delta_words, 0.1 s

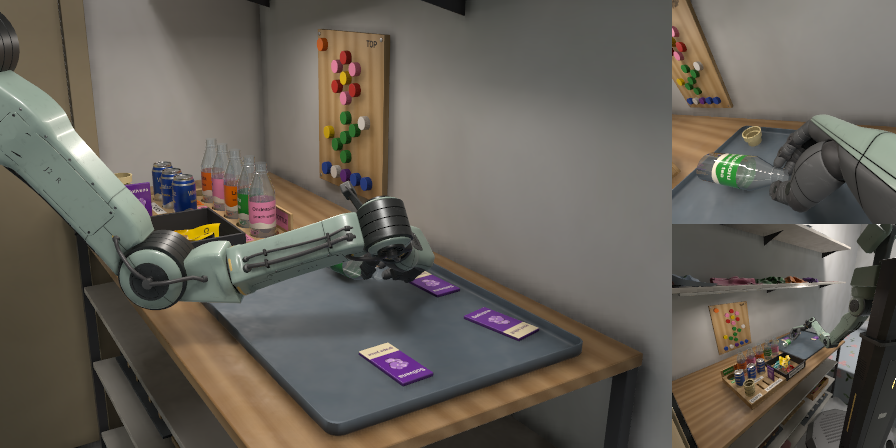R 74 473 1203, -39 71 58, 83 0 55, 19, tips 19 34 149, 31 72 150, 8 72 150, -13 50 70. Base. Camera 523, 0 31 95, 100 0 0

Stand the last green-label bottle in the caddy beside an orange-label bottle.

R left 3 up 22 away 1 tipaway 0 close 15t500507499i500496499m500496498r500501499 B500500500
